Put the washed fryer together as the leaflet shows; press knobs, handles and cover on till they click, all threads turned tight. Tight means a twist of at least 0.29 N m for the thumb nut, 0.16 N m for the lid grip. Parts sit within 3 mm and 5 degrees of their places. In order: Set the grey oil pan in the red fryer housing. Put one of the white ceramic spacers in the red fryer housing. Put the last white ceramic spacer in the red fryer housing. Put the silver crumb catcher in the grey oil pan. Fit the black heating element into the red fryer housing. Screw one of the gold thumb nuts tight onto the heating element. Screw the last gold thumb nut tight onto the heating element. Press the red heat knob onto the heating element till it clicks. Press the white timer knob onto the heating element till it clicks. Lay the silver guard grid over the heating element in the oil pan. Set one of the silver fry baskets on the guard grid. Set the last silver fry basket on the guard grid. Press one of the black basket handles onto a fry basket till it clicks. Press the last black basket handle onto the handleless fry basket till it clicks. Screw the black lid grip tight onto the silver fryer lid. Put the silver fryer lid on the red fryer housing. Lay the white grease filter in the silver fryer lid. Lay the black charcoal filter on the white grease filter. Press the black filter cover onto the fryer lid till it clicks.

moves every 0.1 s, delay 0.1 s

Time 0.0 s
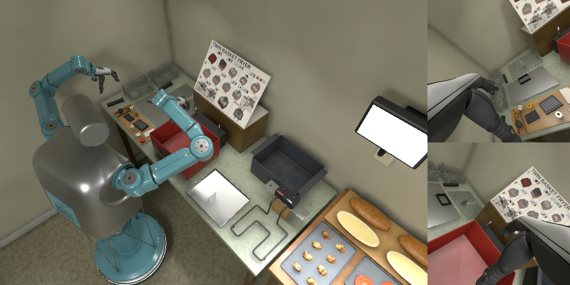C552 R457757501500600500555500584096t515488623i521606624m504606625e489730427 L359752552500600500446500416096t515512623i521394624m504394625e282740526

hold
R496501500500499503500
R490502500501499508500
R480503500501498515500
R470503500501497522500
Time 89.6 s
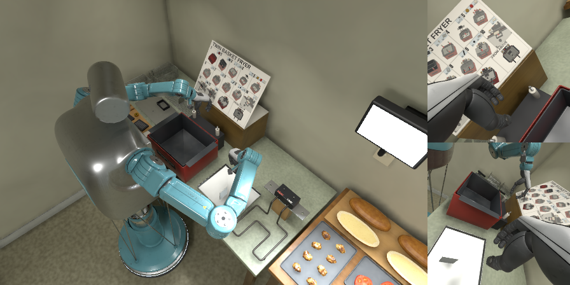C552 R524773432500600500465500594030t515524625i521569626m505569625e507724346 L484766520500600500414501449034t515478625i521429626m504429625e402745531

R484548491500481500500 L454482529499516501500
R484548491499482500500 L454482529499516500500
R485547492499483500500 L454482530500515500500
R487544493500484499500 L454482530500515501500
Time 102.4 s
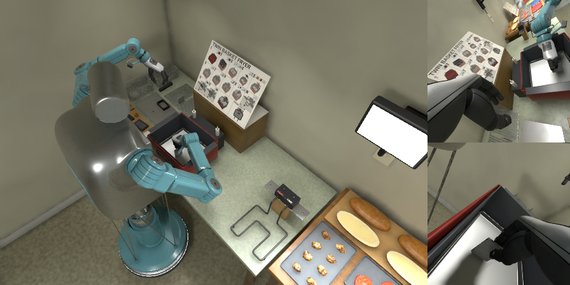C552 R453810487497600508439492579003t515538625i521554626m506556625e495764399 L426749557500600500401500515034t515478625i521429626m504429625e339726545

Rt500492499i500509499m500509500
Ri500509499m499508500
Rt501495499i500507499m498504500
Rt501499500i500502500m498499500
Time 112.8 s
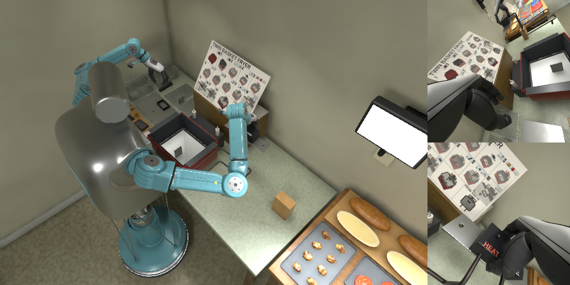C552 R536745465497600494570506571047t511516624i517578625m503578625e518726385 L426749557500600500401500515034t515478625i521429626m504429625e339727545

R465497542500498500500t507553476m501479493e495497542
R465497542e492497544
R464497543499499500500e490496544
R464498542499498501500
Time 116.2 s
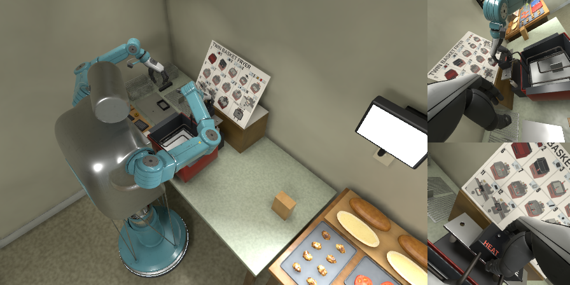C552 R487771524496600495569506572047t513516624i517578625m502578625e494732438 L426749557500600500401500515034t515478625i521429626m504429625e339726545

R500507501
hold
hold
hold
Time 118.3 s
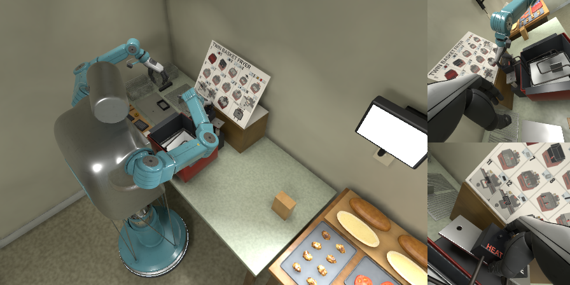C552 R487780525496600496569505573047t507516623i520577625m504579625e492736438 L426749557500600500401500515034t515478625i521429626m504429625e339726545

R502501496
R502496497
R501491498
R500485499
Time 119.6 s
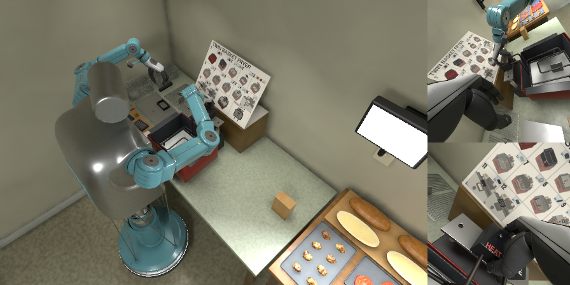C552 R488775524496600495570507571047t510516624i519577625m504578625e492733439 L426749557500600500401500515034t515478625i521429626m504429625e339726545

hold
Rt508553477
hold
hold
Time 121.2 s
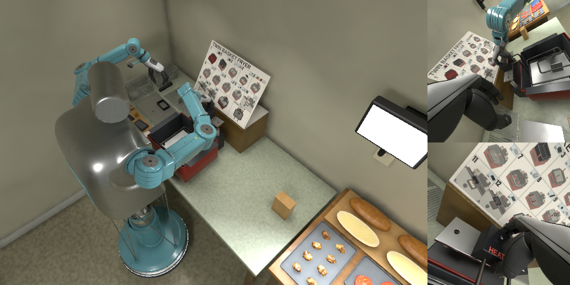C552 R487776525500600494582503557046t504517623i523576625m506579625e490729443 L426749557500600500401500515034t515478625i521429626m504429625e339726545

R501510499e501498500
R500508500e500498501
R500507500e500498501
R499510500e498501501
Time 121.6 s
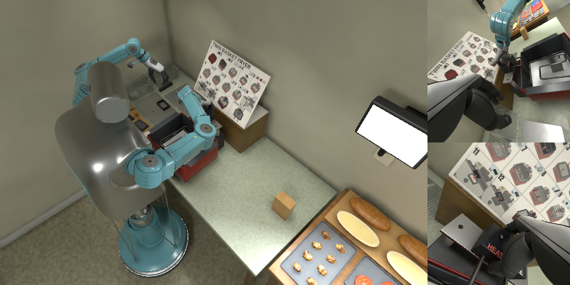C552 R488780525500600495583503556047t508516624i519577625m505578625e490728443 L426749557500600500401500515034t515478625i521429626m504429625e339726545

R499514499e497506501
R499517499e497508500
R500520498e498509499
R500520498e498508499
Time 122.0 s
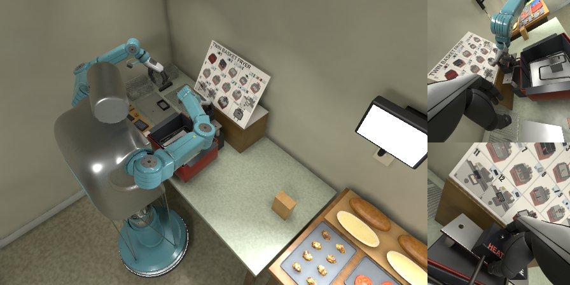C552 R487780525500600496583502556047t507515624i519576625m504578625e489728443 L426749556500600500401500515034t515478625i521429626m504429625e339726545

Re498508499
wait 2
R500516497
R500514497
R500509497
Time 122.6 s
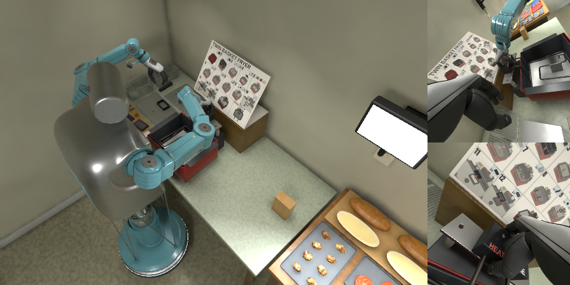C552 R487781526501600496583502556047t507515624i519576625m504577624e489728444 L426749556500600500401500515034t515478625i521429626m504429625e339726545

R500504497
R500499498
R500493498
R500488499
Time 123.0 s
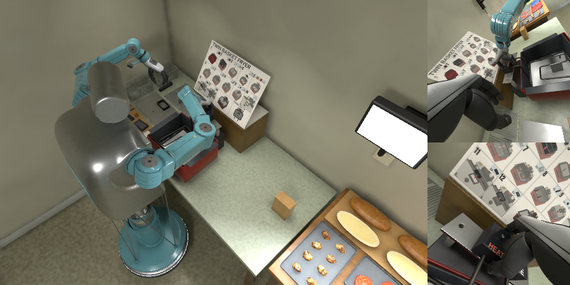C552 R487780525500600495582503556047t509515624i519576625m505577624e490728443 L426749557500600500401500515034t515478625i521429626m504429625e339726545

R500484500
R499488500
hold
hold
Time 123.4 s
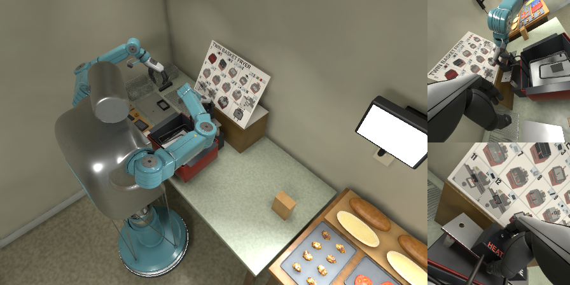C552 R487776525500600495583503556047t510515624i519576625m505577624e491726443 L426749557500600500401500515034t515478625i521429626m504429625e339726545

hold
R500498499499499501500
R500498499499498501500
R500498500500496500500
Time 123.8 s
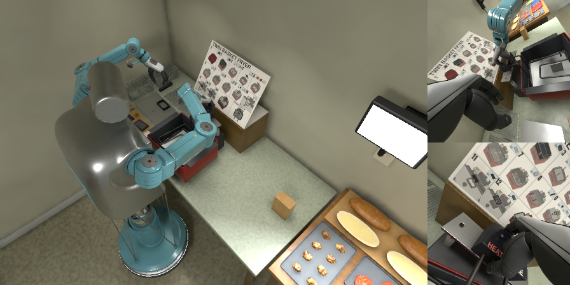C552 R487776525499600494582504557047t510515624i519576625m505577625e491726443 L426749557500600500401500515034t515478625i521429626m504429625e339726545

R499497500500493500500
R500497499500492501500
R500498499500493501500t508554477m500481495e507498494
R500498500500495501500
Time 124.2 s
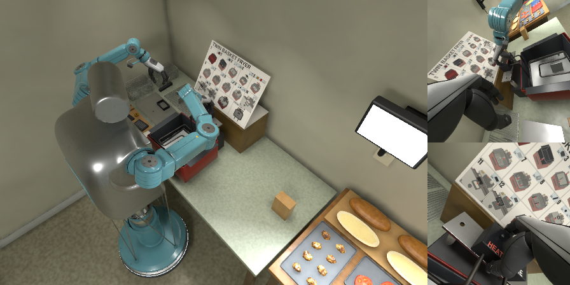C552 R488776525500600495576503565047t511515624i519576625m504577625e493726441 L426749557500600500401500515034t515478625i521429626m504429625e339726545

R500497500500498500500
hold
hold
R500498500499500500500t507554477i502465488m501481494
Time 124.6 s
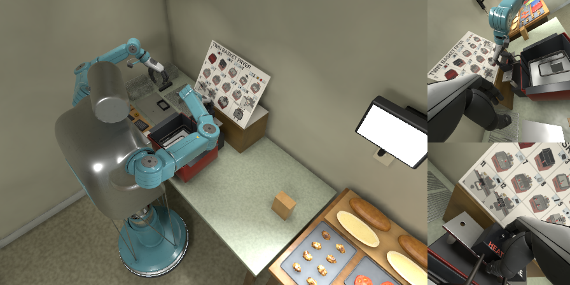C552 R487776525500600496574503567047t510515624i518576625m504577625e494726441 L426749557500600500401500515034t515478625i521429626m504429625e339726545

R500498500499499499500
R499498500498498498500
R500497500497498498500
R500497500498499499500
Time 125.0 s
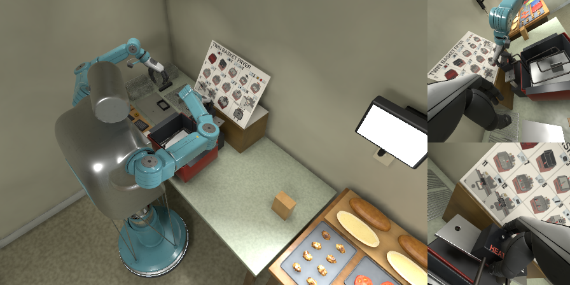C552 R488776525503600494573502568046t505515623i525575625m507578625e493726441 L426749557500600500401500515034t515478625i521429626m504429625e339726545

hold
hold
R499497500500509498500t514553478m498479493
R499498500500517496500
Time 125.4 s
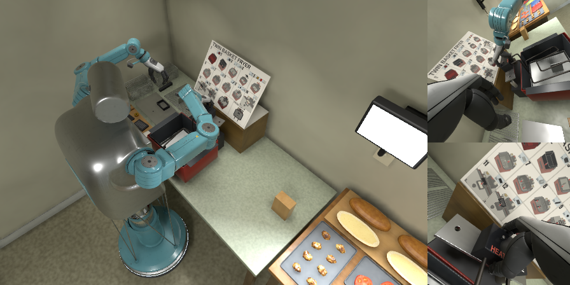C552 R488776525503600494574502568046t505516623i526574625m507579625e493725441 L426749557500600500401500515034t515478625i521429626m504429625e339726545

R498502500500514496500
R499506499t514554477
R500508499499501500500
R500508499
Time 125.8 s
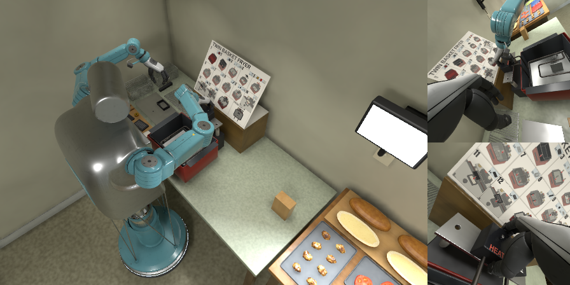C552 R488779525507600493583498555046t508515624i526575625m507578625e488727445 L426749557500600500401500515034t515478625i521429626m504429625e339726545

R499507500
R499507500e499501500
R499511500t514554477i494466487e498503500
R500514500e498506499
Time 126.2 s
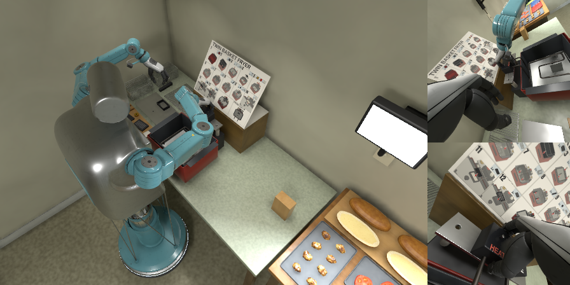C552 R488780525507600494583497555046t508515624i525575625m506578625e488727445 L426749557500600500401500515034t515478625i521429626m504429625e339726545

R500517499e498508499
R500519498t514554477i501466488e498508499
R501519497e498508499
Re498509498
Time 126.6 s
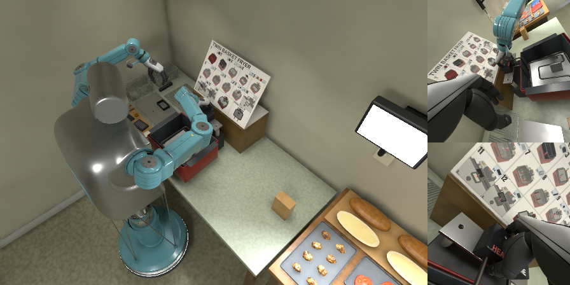C552 R487781526508600494583497556047t506514623i516575625m504577624e487728445 L426749556500600500401500515034t515478625i521429626m504429625e339727545

R501518497
hold
hold
R501516497
R501513496
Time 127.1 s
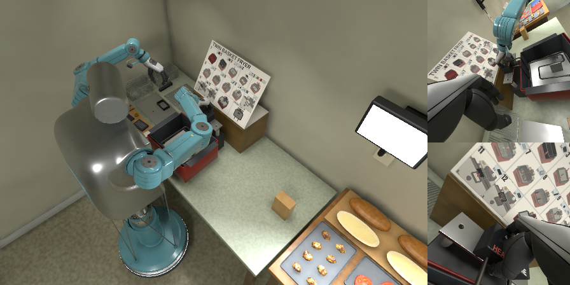C552 R487781526508600494583497556047t506514623i516575625m504577624e487728445 L426749556500600500401500515034t515478625i521429626m504429625e339726545

R501508496
R501503497
R500498497e503496498
R500493497e503494499
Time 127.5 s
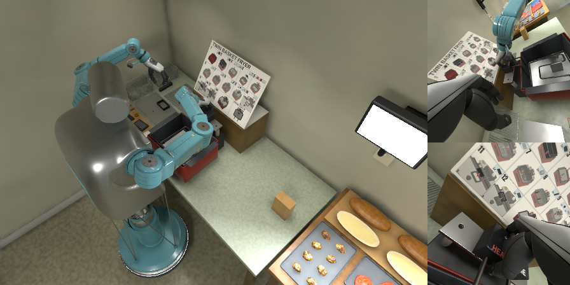C552 R487781525507600493583498556047t507514623i516575625m504577624e487728445 L426749557500600500401500515034t515478625i521429626m504429625e339726545

R500487499e502493500
R501483501t510555477m500482495e501492501
R500488500e502494499
R500494500e501497500
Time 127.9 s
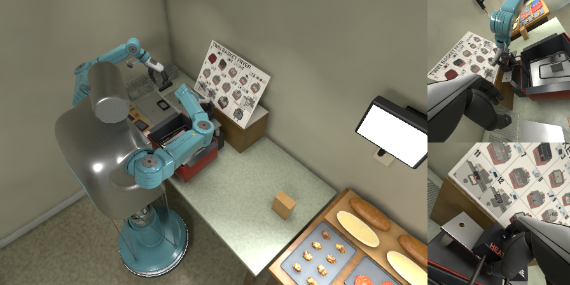C552 R487777525506600493583499556047t509514624i516575625m504576625e488726445 L426749557500600500401500515034t515478625i521429626m504429625e339726545

Re500498500
hold
Rt509555477
R500498500500499500500
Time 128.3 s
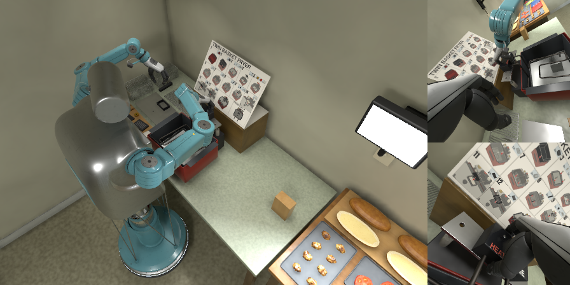C552 R487777525506600493583499556047t509514624i516575625m503576625e489725445 L426749557500600500401500515034t515478625i521429626m504429625e339726545

R500498501500498501500
R500498501500496502500
R500497501500494502500
R500497501500492502500t508555477m502482494
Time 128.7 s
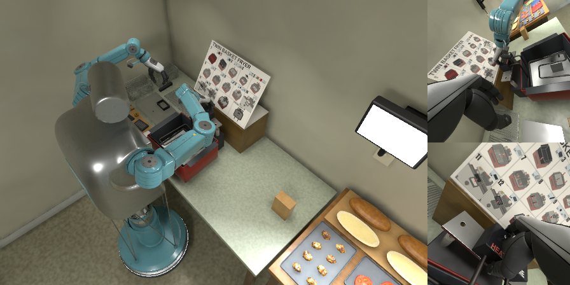C552 R488777525505600493580500559047t509514624i515575625m503576625e490725444 L426749557500600500401500515034t515478625i521429626m504429625e339726545

R500497501500493502500
R500498500500496501500
R500498500499498501500
hold
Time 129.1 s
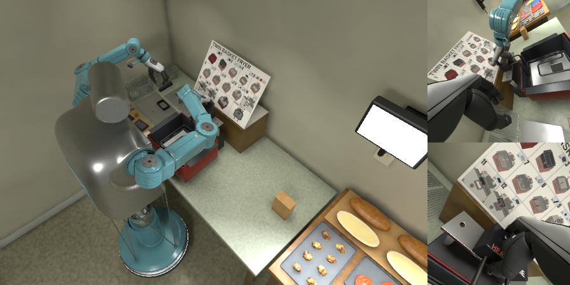C552 R488777525504600494575500566047t508514624i516575625m504577625e492726442 L426749557500600500401500515034t515478625i521429626m504429625e339726545

hold
R499497500499500500500
R499497499498501499500t508555477
R499498499497501498500
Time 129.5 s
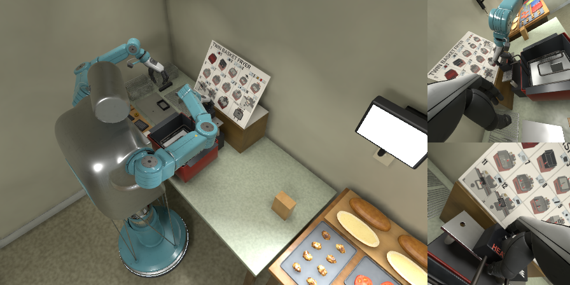C552 R488777526504600493575501566047t508514624i516575625m504577625e492726443 L426749557500600500401500515034t515478625i521429626m504429625e339726545

R499498500496501498500
hold
R499497500498501499500
hold
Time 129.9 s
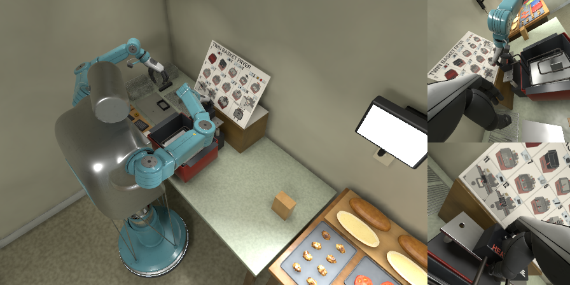C552 R488777525507599490576502565047t507514623i516575625m504577625e490725444 L426749557500600500401500515034t515478625i521429626m504429625e339726545

hold
R500498500500501500500
R499498500500502500500
R499502499
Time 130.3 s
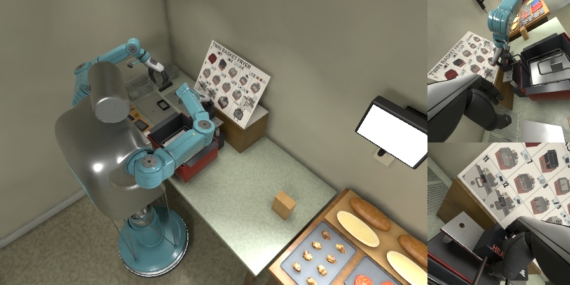C552 R488777525507599490577501564047t507514623i516575625m504577625e489725445 L426749557500600500401500515034t515478625i521429626m504429625e339726545

R499506499
R500508500
R500508500t508555478m501481494
R500508500
